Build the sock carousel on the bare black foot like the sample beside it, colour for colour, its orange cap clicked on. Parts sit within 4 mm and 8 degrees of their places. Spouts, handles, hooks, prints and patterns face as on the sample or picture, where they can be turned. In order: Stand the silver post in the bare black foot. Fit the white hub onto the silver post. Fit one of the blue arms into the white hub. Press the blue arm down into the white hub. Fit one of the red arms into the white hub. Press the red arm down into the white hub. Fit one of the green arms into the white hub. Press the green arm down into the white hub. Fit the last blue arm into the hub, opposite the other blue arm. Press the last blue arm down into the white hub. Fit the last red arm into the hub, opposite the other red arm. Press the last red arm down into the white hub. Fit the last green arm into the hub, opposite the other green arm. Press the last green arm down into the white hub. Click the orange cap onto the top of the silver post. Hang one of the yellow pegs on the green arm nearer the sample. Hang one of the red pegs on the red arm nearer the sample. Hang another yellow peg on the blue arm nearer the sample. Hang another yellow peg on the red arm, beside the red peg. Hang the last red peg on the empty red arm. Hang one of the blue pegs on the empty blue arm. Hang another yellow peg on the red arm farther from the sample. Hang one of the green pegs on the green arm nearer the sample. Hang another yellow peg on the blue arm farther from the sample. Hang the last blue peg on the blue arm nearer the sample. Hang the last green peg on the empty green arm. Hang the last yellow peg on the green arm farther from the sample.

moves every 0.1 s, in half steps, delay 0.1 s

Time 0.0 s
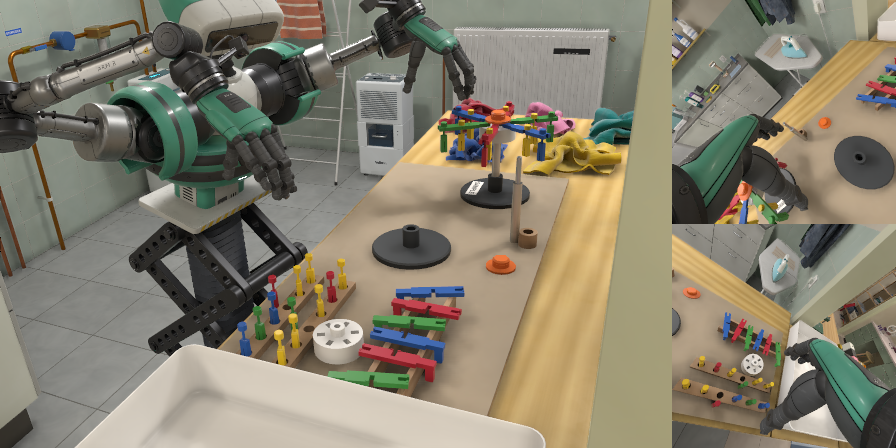C526 R463590472500600501581501442096t515488623i521606624m504606625r487607622l472604602e363567497 L541583556500600501418500558096t515512623i521394624m504394625r487393622l472396602e531572646

hold
B503498506
B510494521
B518490539
B524487550
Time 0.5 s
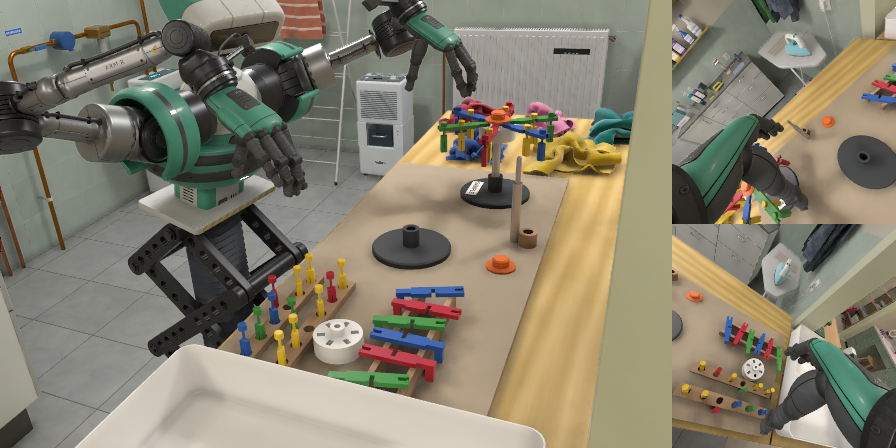C526 R473590472500600500585500447096t515488623i521606624m504606625r487607622l472604602e371567490 L545582560501600500415501552096t515512623i521394624m504394625r487393622l472396602e530572648

B525487551
B520489542
B511494525
hold
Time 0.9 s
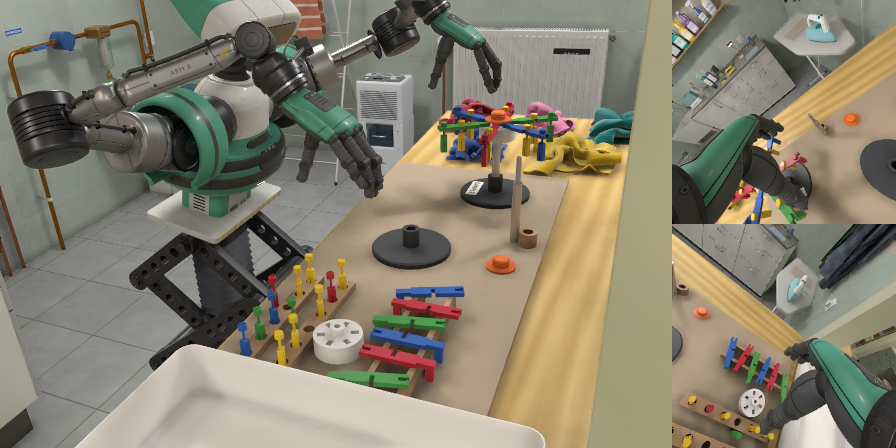C526 R496591470499600501591501458096t515488623i521606624m504606625r487607622l472604602e391567477 L557584566500600501409499542096t515512623i521394624m504394625r487393622l472396602e529572653

hold
hold
hold
hold
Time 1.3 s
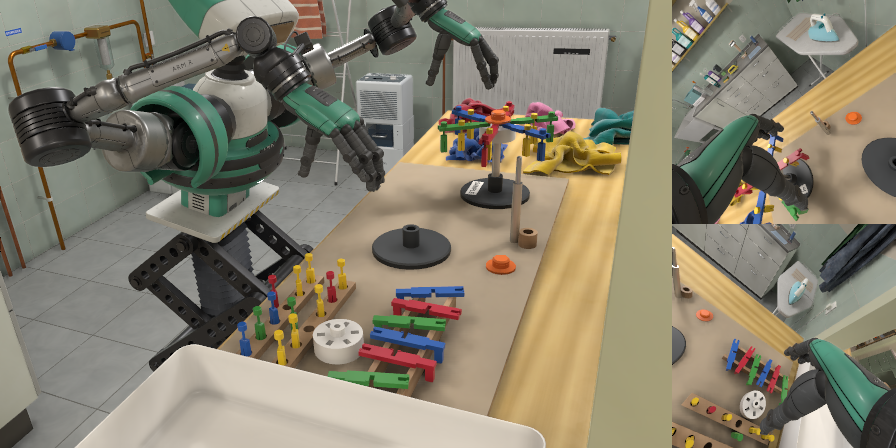C526 R494590471500600501591500458096t515488623i521606624m504606625r487607622l472604602e391567477 L555583567500600500409500542096t515512623i521394624m504394625r487393622l472396602e529572654

hold
hold
hold
hold
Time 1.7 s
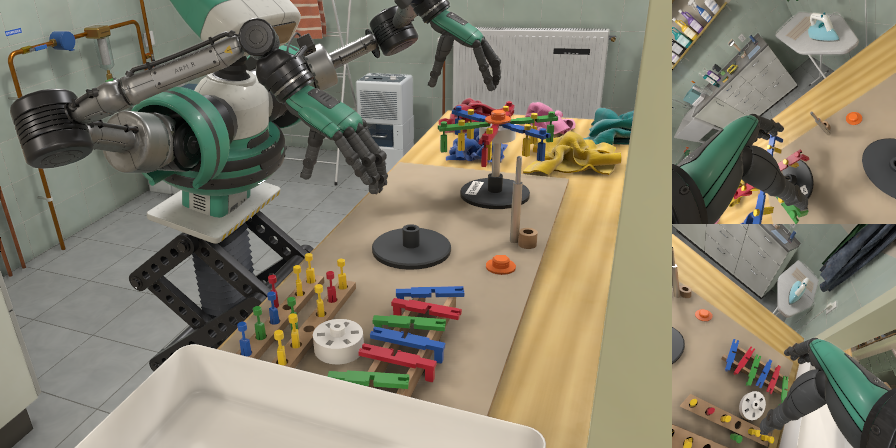C526 R494590471500600501591501458096t515488623i521606624m504606625r487607622l472604602e391567477 L555583567500600501409500542096t515512623i521394624m504394625r487393622l472396602e529572654

R500500500 L500500500
R497496495500498500500
R490488488500496500500
R478478475500492500500
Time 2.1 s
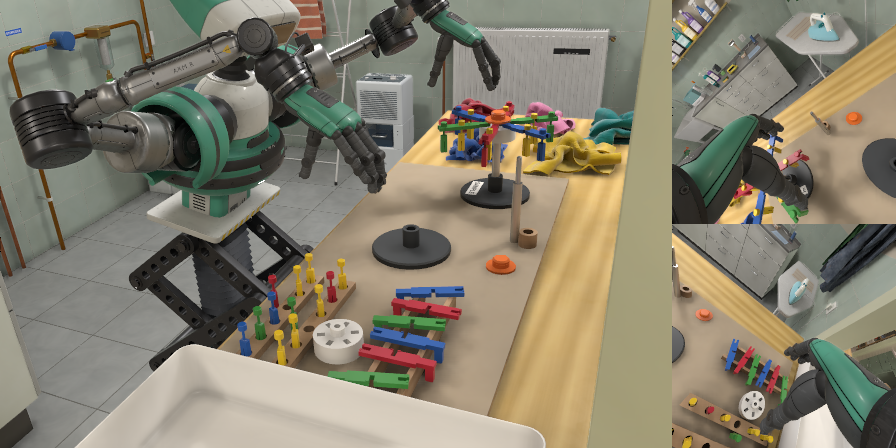C526 R493589470500600501591500459096t515488623i521606624m504606625r487607622l472604602e390568477 L555583567500600501409500542096t515512623i521394624m504394625r487393622l472396602e529572654

R469468461500488500500
R461462451500486500500
R458462447500486500500
R461470451500486500500
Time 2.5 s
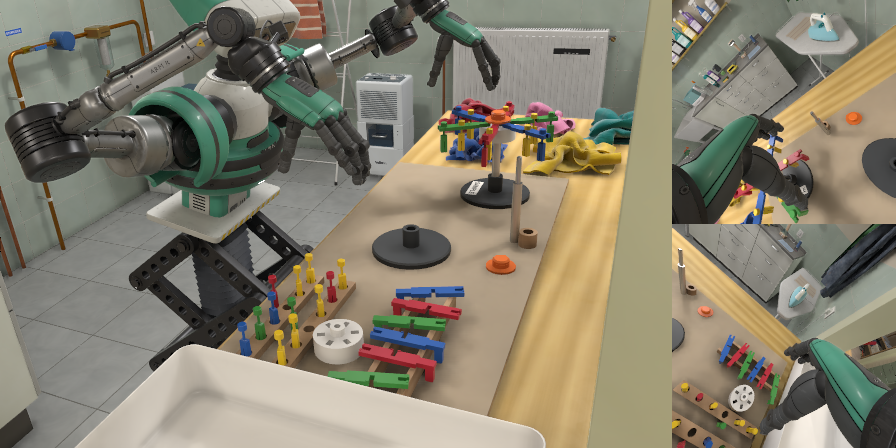C526 R486582460500600501595500468096t515488623i521606624m504606625r487607622l472604602e388573476 L555583567500600501409500542096t515512623i521394624m504394625r487393622l472396602e529572654

R471482463500490500500
R480496476500494500500
R492512490
R498516498
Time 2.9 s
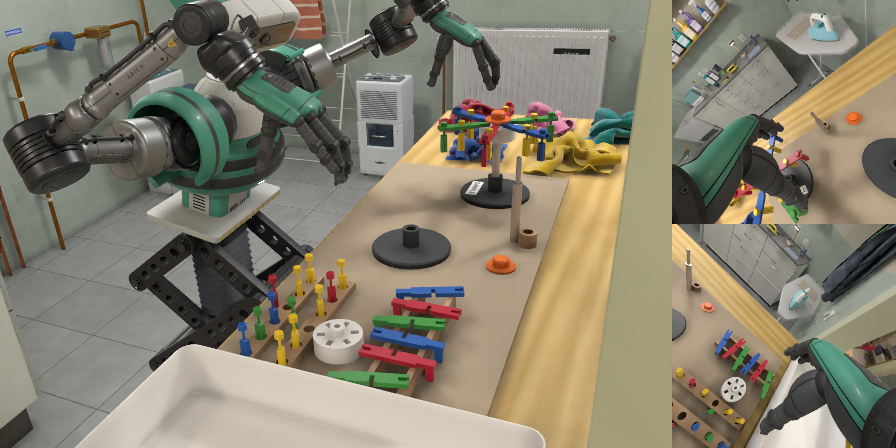C526 R481581454501600501596500473096t515488623i521606624m504606625r487607622l472604602e388576475 L555583567500600501409500542096t515512623i521394624m504394625r487393622l472396602e529572654

hold
R500502502
R500500502
hold
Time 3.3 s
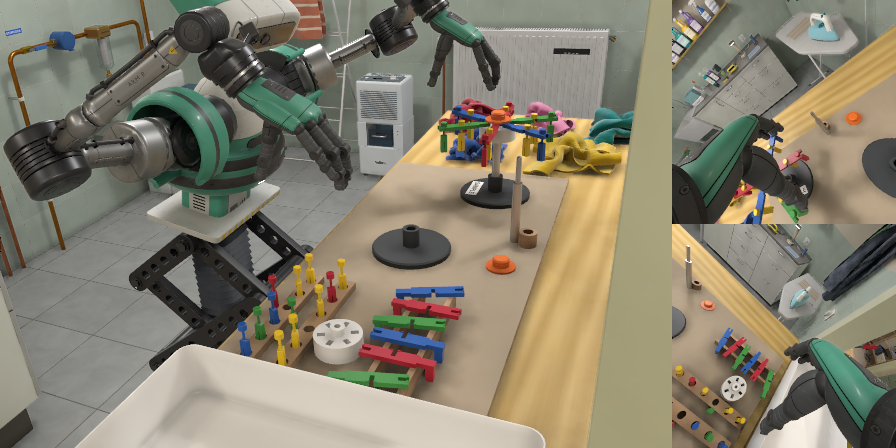C526 R481582454500600501596500473096t515488623i521606624m504606625r487607622l472604602e388578474 L555583567500600501409500542096t515512623i521394624m504394625r487393622l472396602e529572654

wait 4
R498500498
R497500493502504498500
R496502489507508495500e496508499
R493502484509510494500e492512500
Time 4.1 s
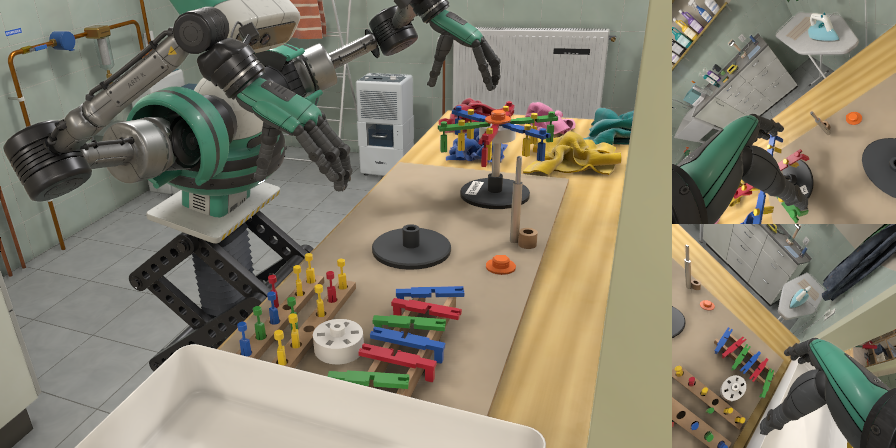C526 R481582453501600502596500471096t515488623i521606624m504606625r487607622l472604602e387578474 L555583567500600501409500542096t515512623i521394624m504394625r487393622l472396602e529572654

R493504482510512492500e492518498
R494506480512514490500e495522497
R496506479515516489500e492524498
R500508480516516489500e499528496 L500500500
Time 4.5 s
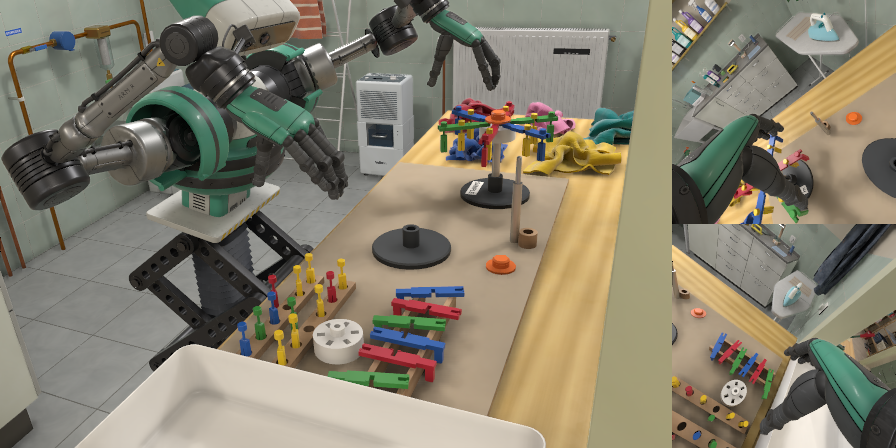C526 R480583450509599511592496462096t515488623i521606624m504606625r487607622l472604602e386583474 L555583567500600501409500542096t515512623i521394624m504394625r487393622l472396602e529572654

R506508481517516487500e501532494
R512510482519516487500e506532493
R519508487519514487500e512528490
R526510493521512488500e518526491
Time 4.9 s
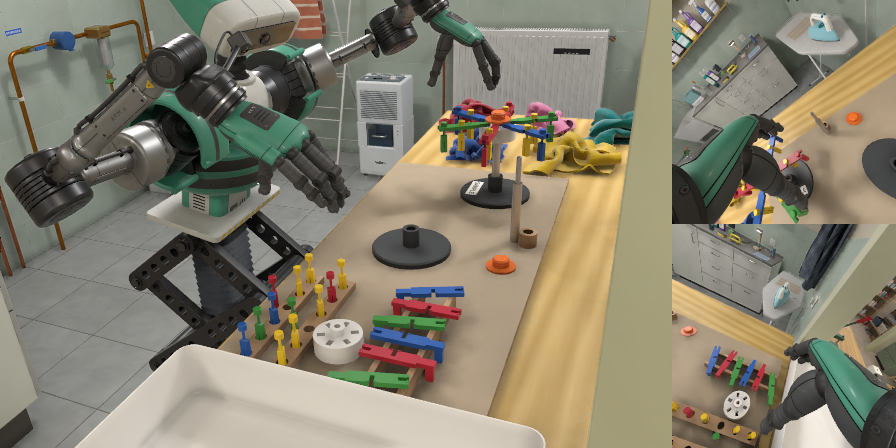C526 R482585446520595522587493451096t515488623i521606624m504606625r487607622l472604602e387590472 L555583567500600501409500542096t515512623i521394624m504394625r487393622l472396602e529572654

R531504496518512489500e520526490
R537502499518510489500e527520489 Le496496501
R542496504516508489500
R545494509514506493500e537518487
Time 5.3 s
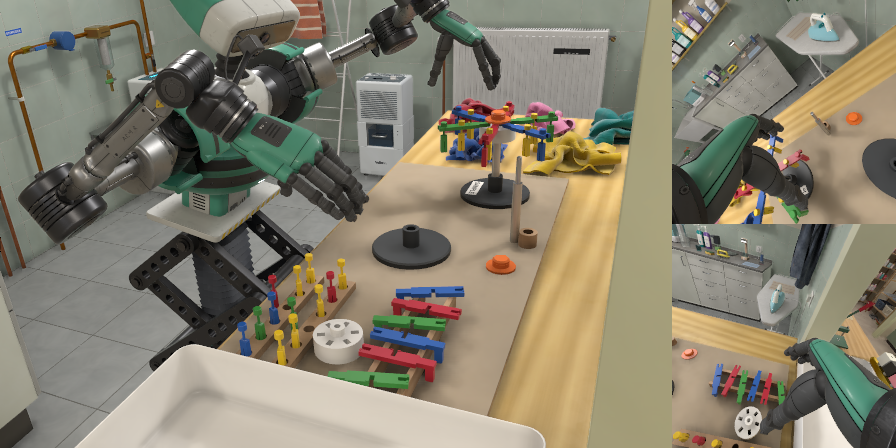C526 R490585446530589534582494443096t515488623i521606624m504606625r487607622l472604602e394595470 L555583567500600501409500542096t515512623i521394624m504394625r487393622l472396602e529571654

R547494510507502497500e533498490
R545496501489490504500e547494489
R542500496473478513500e570494488
R540500496463472519500e577494491
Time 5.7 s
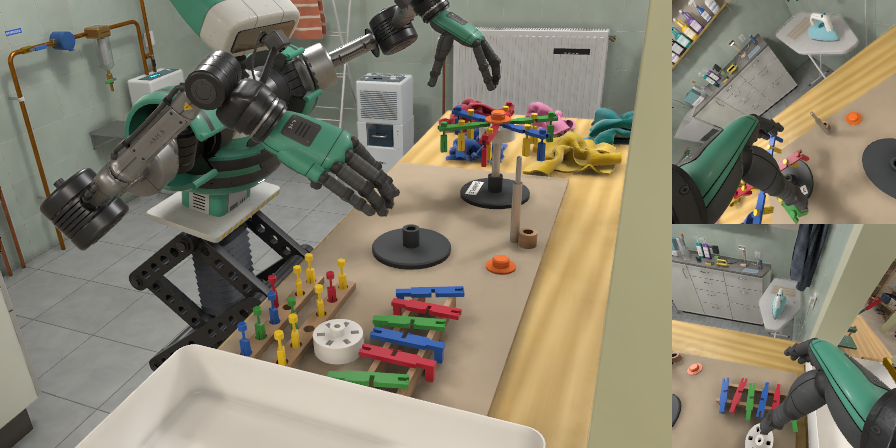C526 R500585447528590533584494446096t515488623i521606624m504606625r487607622l472604602e405595467 L555583567500600501409500542096t515512623i521394624m504394625r487393622l472396602e529572654

R539492500463472521500e574482497
R532486504465474522500
R523480507470478518500
R517482506474484515500
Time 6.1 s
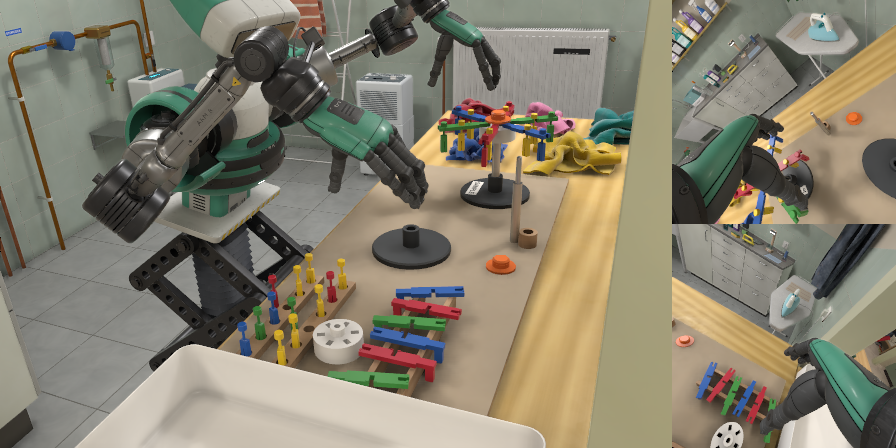C526 R507583446508599512594496466096t515488623i521606624m504606625r487607622l472604602e420591467 L555583567500600501409500542096t515512623i521394624m504394625r487393622l472396602e529572654

R513484505482488511500
R507488504488492508500
R504494503
hold
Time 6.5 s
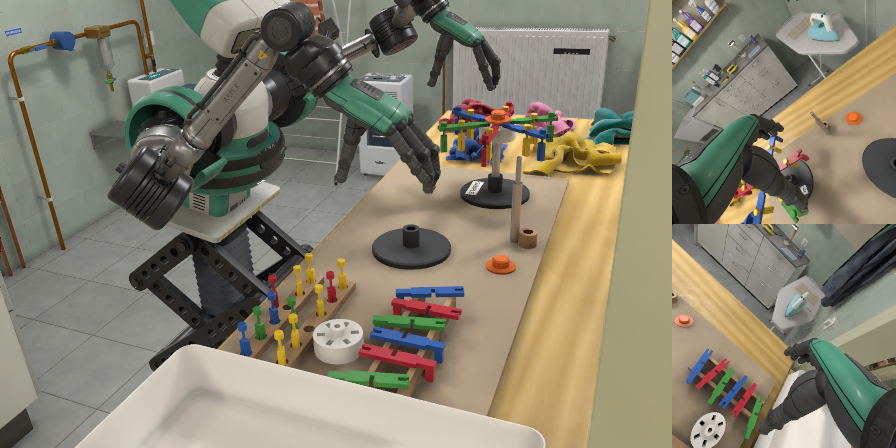C526 R509580446500600500597500474096t515488623i521606624m504606625r487607622l472604602e426588468 L555583567500600501409500542096t515512623i521394624m504394625r487393622l472396602e529572654

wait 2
Rr500499500
Ri501500500m501500500r500482501l500495503
Ri502500500r501452490l503467506
Ri502500500m502500500r502438461l507440489
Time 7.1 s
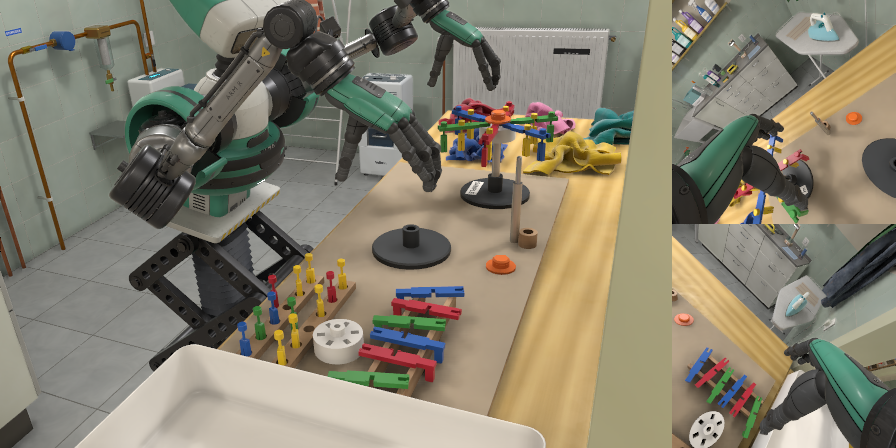C526 R509580446500600500597500474096t515488623i522605624m504606625r488594623l472600604e426588468 L555583567500600501409500542096t515512623i521394624m504394625r487393622l472396602e529572654

Rr502458450l507444460
Rr501484463l502472455
Rr501498481l501495473
Rl500502490
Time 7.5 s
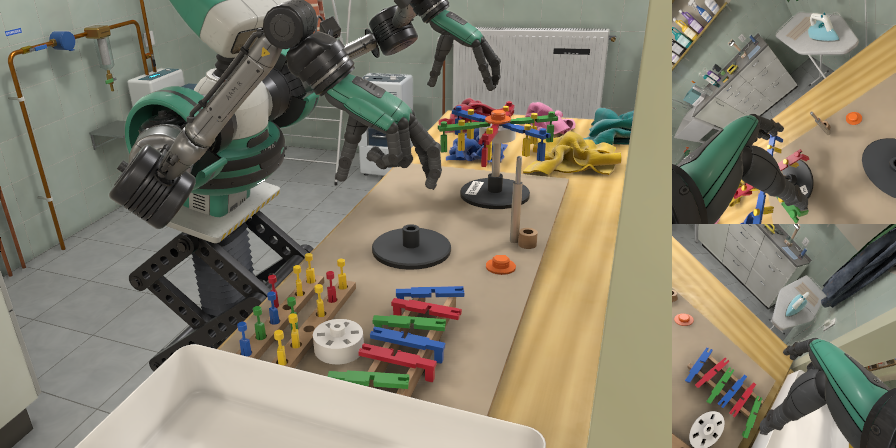C526 R509580446500600501596500474096t515488623i523606624m506606625r490540573l478538566e426588468 L555583567500600501409500542096t515512623i521394624m504394625r487393622l472396602e529572654

Rt500502501i500495501m500498500r500500495l501501495
R508500512t500507501i500489501m500492500 L506500509500498500500
R519502526498498500500t500511501i501486501m500488500 L516502522
R533506548t500512501i501488500m500488500e512500502 L529504540500494500500
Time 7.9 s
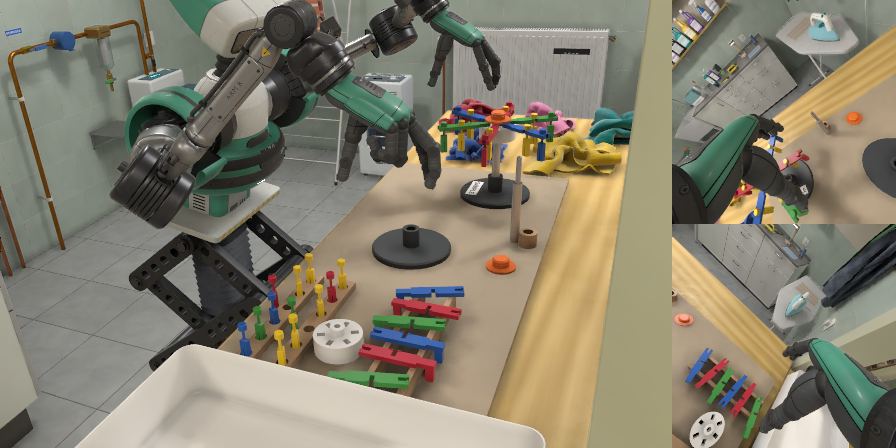C526 R510581448500600501596500474091t515493624i523597626m506601625r490540566l479539560e427588468 L556583568500600501409500541096t515512623i521394624m504394625r487393622l472396602e529572655

R548508565t500512500i500489500m500488500e524496505 L541506557500492500500
R558510577500498500500t500512500i500489500m500488500 L551510570500490500500
R561510584500496500500t500512500i500489500m500488500 L556514575498488500500
R562512586t500512500i500488500m500488500 L558516577500488500500
